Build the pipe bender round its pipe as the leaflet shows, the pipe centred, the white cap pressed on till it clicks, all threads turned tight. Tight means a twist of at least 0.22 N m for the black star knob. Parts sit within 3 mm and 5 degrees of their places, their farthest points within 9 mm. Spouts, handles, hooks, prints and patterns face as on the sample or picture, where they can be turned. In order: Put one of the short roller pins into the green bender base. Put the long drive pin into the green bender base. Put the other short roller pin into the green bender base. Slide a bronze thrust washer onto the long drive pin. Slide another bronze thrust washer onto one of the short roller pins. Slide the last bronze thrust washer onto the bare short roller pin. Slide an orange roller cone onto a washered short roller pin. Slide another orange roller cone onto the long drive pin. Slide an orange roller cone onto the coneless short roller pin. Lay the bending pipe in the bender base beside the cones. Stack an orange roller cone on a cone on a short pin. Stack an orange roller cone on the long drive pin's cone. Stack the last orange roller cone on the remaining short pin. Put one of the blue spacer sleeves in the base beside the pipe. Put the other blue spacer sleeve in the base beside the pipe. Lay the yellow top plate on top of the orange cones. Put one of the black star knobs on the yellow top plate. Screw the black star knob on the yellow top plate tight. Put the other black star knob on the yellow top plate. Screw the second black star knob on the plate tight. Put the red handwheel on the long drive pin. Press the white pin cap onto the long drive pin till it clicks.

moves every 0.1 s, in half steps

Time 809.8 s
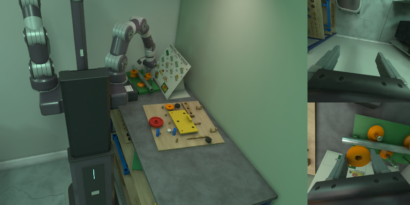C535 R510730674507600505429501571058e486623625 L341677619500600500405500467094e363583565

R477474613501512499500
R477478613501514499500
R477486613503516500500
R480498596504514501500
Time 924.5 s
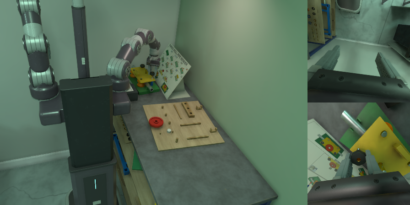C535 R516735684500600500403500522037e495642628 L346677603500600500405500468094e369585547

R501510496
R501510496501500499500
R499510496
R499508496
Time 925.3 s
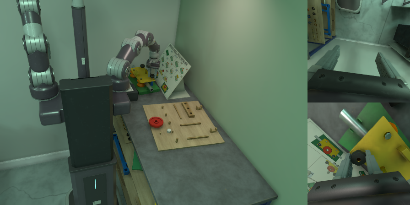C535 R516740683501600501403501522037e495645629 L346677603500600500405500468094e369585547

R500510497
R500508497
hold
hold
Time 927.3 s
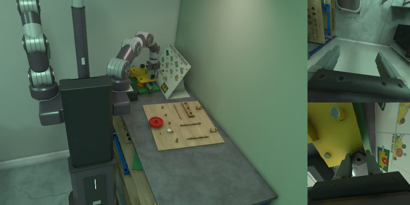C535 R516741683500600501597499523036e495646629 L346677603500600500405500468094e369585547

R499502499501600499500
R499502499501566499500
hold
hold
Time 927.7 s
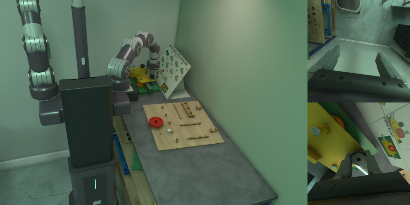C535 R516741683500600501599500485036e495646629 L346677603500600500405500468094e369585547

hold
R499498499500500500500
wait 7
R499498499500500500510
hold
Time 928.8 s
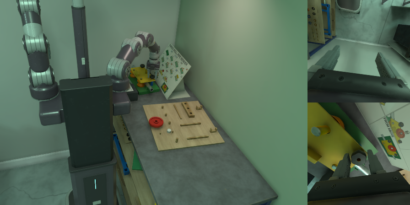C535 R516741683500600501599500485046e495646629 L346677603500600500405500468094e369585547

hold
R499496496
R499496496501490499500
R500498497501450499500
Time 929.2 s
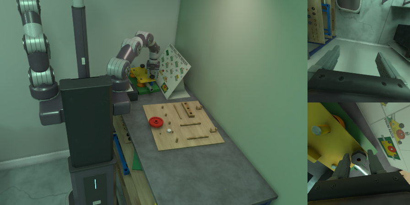C535 R516741683501600501600499492046e495646629 L346677603500600500405500468094e369585547

R500500497500410500500
R500500497500388500500
R500500497500384500500
R500498497499384499500
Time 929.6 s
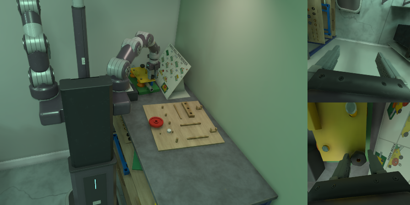C535 R516742683500600501577499564046e495646629 L346677603500600500405500468094e369585547

R499496496499384499500
R497496497500382500500
R497498497500384500500
R500498497500384500500
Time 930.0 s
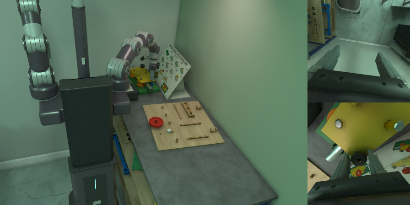C535 R516741683501600501504499600046e495646629 L346677603500600500405500468094e369585547

R500498497500384500500
R499498499499384499500
R497496497499384499500
R497496497499384499500
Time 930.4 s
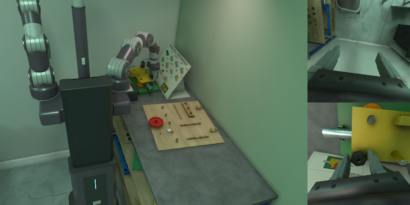C535 R516741683501600501428500570046e495646629 L346677603500600500405500468094e369585547

R499498496500382500500
R500498497500384500500
R500496497499384499500
R500496497499384499500
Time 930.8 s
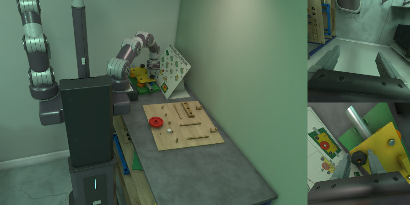C535 R516741683501600501400501504046e495646629 L346677603500600500405500468094e369585547

R497498497499384499500
R497498497500382500500
R497498497500384500500
R500496497499384499500
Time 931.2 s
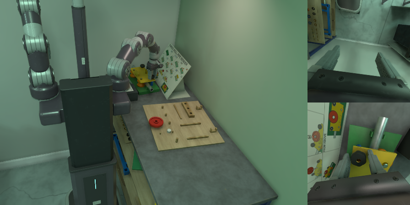C535 R516741683500600501438501422046e495646629 L346677603500600500405500468094e369585547

R500498497499384499500
R499498499500384500500
R499498499500386500500
R500496497500384500500
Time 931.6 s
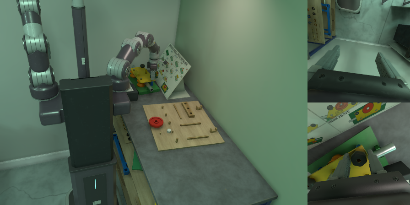C535 R516741684500600501516501401046e495647629 L346677603500600500405500468094e369585547

R499496496500384500500
R499496496500384500500
R497498497500394500500
R499498499501436499500
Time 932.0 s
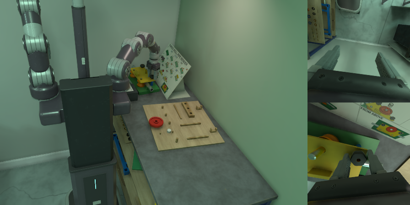C535 R516741683500600501580500440046e495646629 L346677603500600500405500468094e369585547

R499498499501476499500
hold
R499496496500500500460
R500496497500500500460
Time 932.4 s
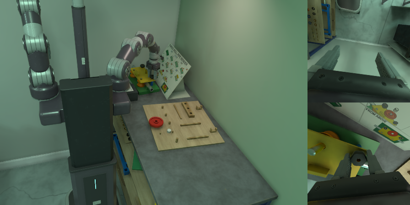C535 R516741683501600501583500444036e495646629 L346677603500600500405500468094e369585547

R500498497500500500460
hold
R500498497500512500500
R500498497500552500500
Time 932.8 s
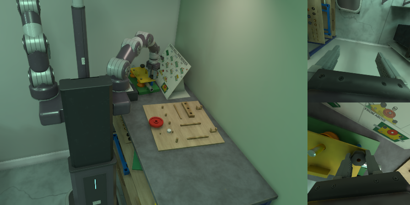C535 R516741683501600501581500442036e495646629 L346677603500600500405500468094e369585547

R500498497500592500500
R500498497500612500500
R500498497501616501500
R500498497501616501500
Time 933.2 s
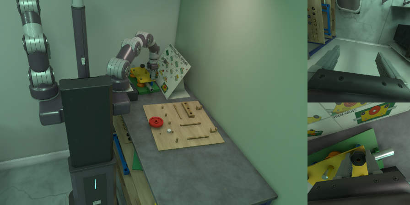C535 R516741683501600501522501402036e495647629 L346677603500600500405500468094e369585547

R500498497503616500500
R500498497503616500500
R500498497503616500500
R500498497503618500500
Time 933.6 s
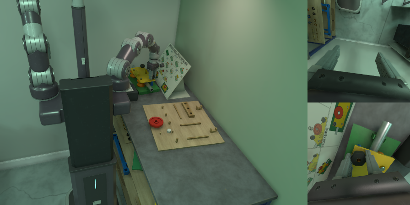C535 R516741683500600500435501424036e495647629 L346677603500600500405500468094e369585547

R500498497503616500500
R500496497503618500500
R500496497501618499500
R500496497501618499500
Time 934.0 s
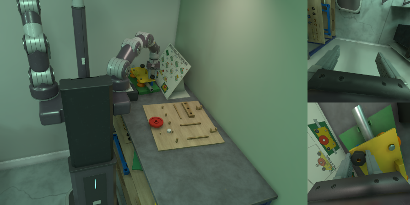C535 R516742683500600500400500498036e495647629 L346677603500600500405500468094e369585547

R500496497501616499500
R500496497501616499500
R500496497503616497500
R500496497501616499500
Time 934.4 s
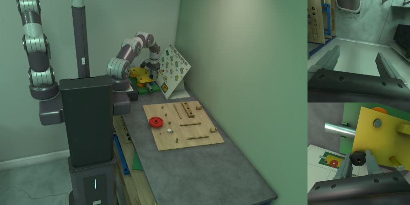C535 R516742683500600501431499572036e495647629 L346677603500600500405500468094e369585547

R500496497501616499500
R500496497501618499500
R500496497501616499500
R500496497501616499500
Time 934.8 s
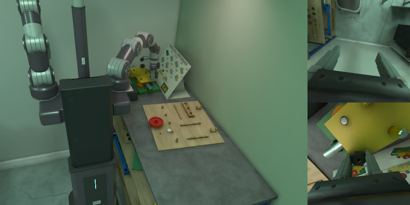C535 R516742683500600501508499600036e495647629 L346677603500600500405500468094e369585547

R500496497501616499500
R500496497501616499500
R500496497501618499500
R500496497501616499500
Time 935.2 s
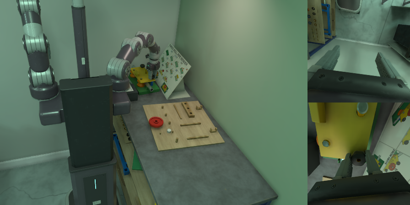C535 R516742683500600501579499561036e495647629 L346677603500600500405500468094e369585547

R500496497501616499500
R500496497501616499500
R500496497500608500500
R500496497500566500500
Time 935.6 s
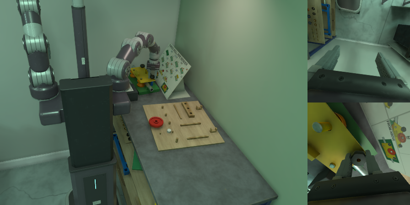C535 R516742683500600501600500495036e495647629 L346677603500600500405500468094e369585547

R500496497501524499500
hold
hold
R500496497500500500510
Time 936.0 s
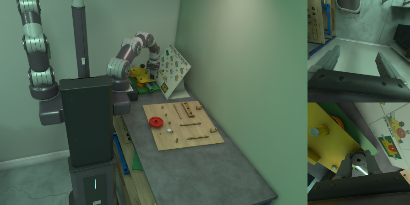C535 R516742683500600501599500484036e495647629 L346677603500600500405500468094e369585547

hold
hold
hold
R497496497501488499500
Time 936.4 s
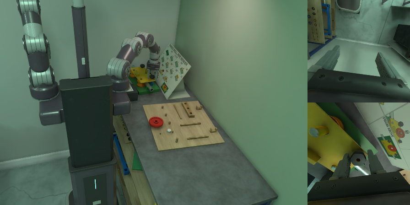C535 R516741683500600501599500485046e495647629 L346677603500600500405500468094e369585547

R497496497501448499500
R499498499499408499500
R499500496499388499500
R499498496500386500500
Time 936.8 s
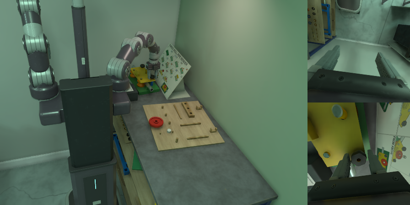C535 R516742683501600501588499547046e495647629 L346677603500600500405500468094e369585547

R500496497500382500500
R499498496499384499500
R497498497499384499500
R499496499500384500500
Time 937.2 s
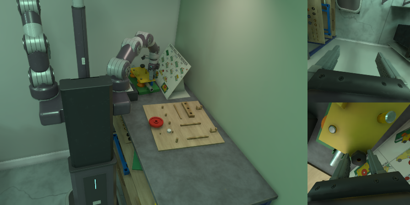C535 R516741683501600501525498597046e495646629 L346677603500600500405500468094e369585547

R499496499499382501500
R500498497499382499500
R499498496499386499500
R499496499500384500500
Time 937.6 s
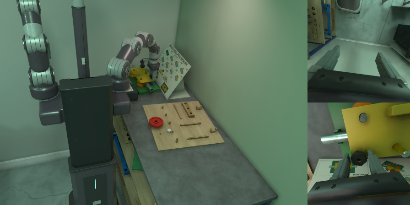C535 R516741683501600501445500583046e495646629 L346677603500600500405500468094e369585547

R497496497500382500500
R500498497500384500500
R500498497499384499500
R499498496499384499500
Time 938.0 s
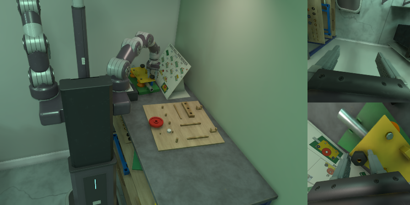C535 R516742683501600501401501514046e495647629 L346677603500600500405500468094e369585547

R497496497499384499500
R499496499500384500500
R499498499500384500500
R500498497500384500500
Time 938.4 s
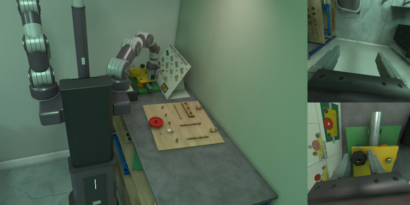C535 R516742683500600501423501436046e495647629 L346677603500600500405500468094e369585547

R500496497499384499500
R500496497499384499500
R497496497500384500500
R497498497500384500500
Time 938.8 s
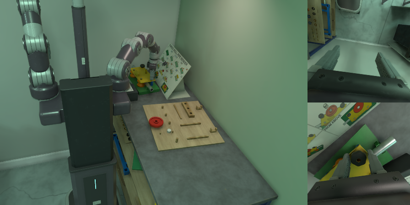C535 R516741683500600501496501400046e495647629 L346677603500600500405500468094e369585547

R499498499500386500500
R500498497500384500500
R500496497500384500500
R499496496501394499500
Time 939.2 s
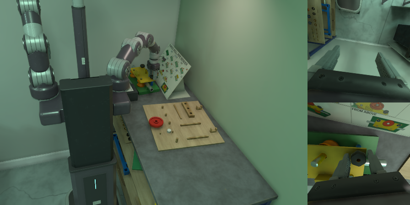C535 R516741683500600501570500429046e495647629 L346677603500600500405500468094e369585547

R497496497501434499500
hold
hold
R500498497500500500460
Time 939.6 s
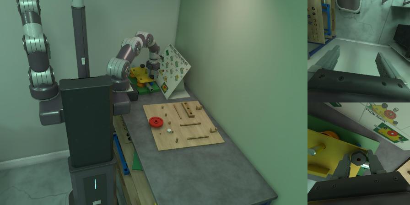C535 R516741683501600501583500444046e495646629 L346677603500600500405500468094e369585547

R500498497500500500460
R500498497500500500463
hold
R500498497500510500500
R500498497500552500500
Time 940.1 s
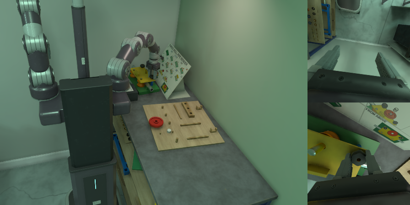C535 R516741683501600501582500443037e495646629 L346677603500600500405500468094e369585547

R500498497500592500500
R500498497501612501500
R500498497501616501500
R500498497501616501500
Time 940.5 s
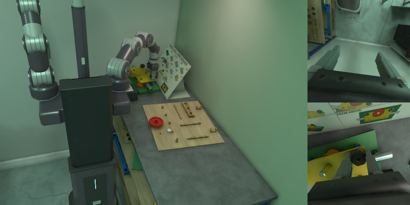C535 R516741683501600501532500405037e495647629 L346677603500600500405500468094e369585547

R500498497503616500500
R500498497503616500500
R500498497503616500500
R500498497503616500500
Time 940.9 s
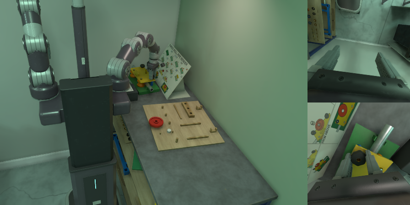C535 R516741683501600500442501418037e495647629 L346677603500600500405500468094e369585547

R500498497503616500500
R500498497503616500500
R500498497503616500500
R500496497501616499500
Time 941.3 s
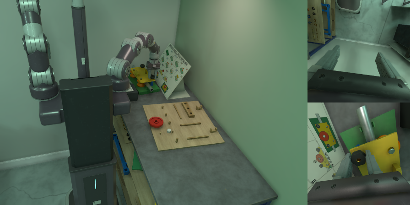C535 R516741683500600501403500477037e495647629 L346677603500600500405500468094e369585547

R500496497501616499500
R500496497501616499500
R500496497501616499500
R500496497501616499500
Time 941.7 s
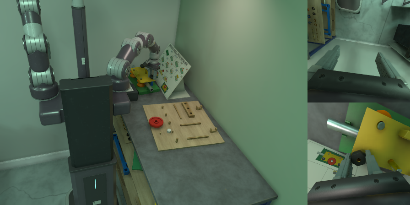C535 R516742683500600501424499565036e495647629 L346677603500600500405500468094e369585547

R500496497501616499500
R500496497501616499500
R500496497501618499500
R500496497501616499500
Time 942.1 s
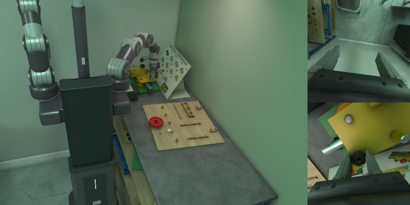C535 R516742683500600501497499600036e495647629 L346677603500600500405500468094e369585547

R500496497501618499500
R500496497501616499500
R500496497501616499500
R500496497501616499500
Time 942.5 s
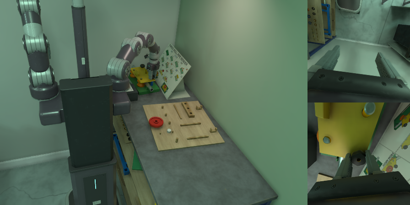C535 R516742683500600501565499576036e495647629 L346677603500600500405500468094e369585547

R500496497501616499500
R500496497501618499500
R500496497501606499500
R500496497501566499500
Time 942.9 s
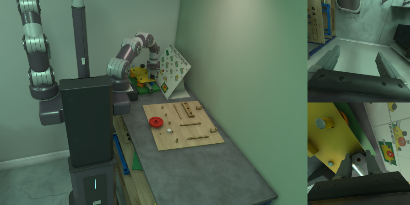C535 R516742683500600501600500496036e495647629 L346677603500600500405500468094e369585547

R500496497501524499500
hold
hold
R500496497501500499510
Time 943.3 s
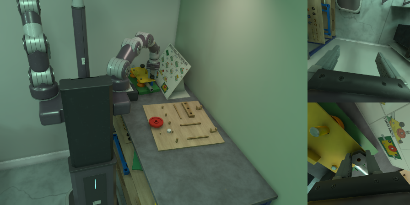C535 R516742683500600501599500485036e495647629 L346677603500600500405500468094e369585547

hold
hold
hold
R497498497500490500500
